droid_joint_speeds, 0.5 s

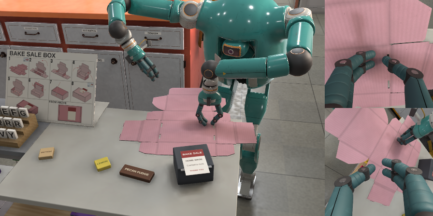R joints 74 101 -47 110 133 -72 -31, 429 -278 930, -6 56 -82, 57 70 43, 12, tips 0 -15 146, 12 14 147, -12 14 147. L joints 108 34 -83 97 85 -80 7, 455 -23 780, 1 0 -100, -18 98 0, 13, tips 0 15 145, 12 -15 147, -12 -15 147. Torso joints 390. Base. Camera 1544 290 1600, -75 -36 -55, -40 91 -5

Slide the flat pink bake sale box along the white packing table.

[0.00, 0.00, 0.00, 0.00, 0.00, 0.00, 0.00, 0.90, 0.000, 0.000, 0.000, 0.000, 0.000, 0.000, 0.000, 0.000, 0.000, -0.06, 0.27, 0.00, 0.31, -0.03, 0.02, -0.12, 0.89, 0.000, 0.000, 0.000, 0.000, 0.000, 0.000, 0.000, 0.002, -0.001, 0.000, 0.000, 0.000, 0.000]
